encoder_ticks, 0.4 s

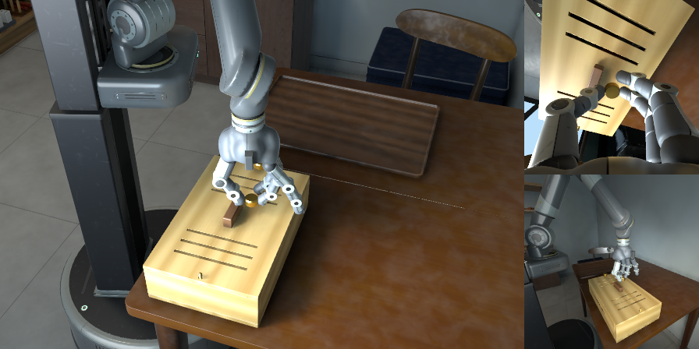R joints 29 23 -29 122 7 46 -86, 319 -364 154, 2 1 -100, 100 4 2, 23, tips 0 -23 175, 30 15 176, 0 23 179, -30 95 177. Torso joints 731. Base. Camera 357 -1231 936, -1 77 -64, 100 2 1
2383,2307,1714,3432,2127,2572,1073,23,0,-23,175,30,15,176,0,23,179,-30,95,177,731,0,0,2048

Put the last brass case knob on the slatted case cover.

2580,2361,1793,3309,2072,2637,674,8,0,-18,174,30,17,177,0,13,176,-30,95,177,731,0,0,2048
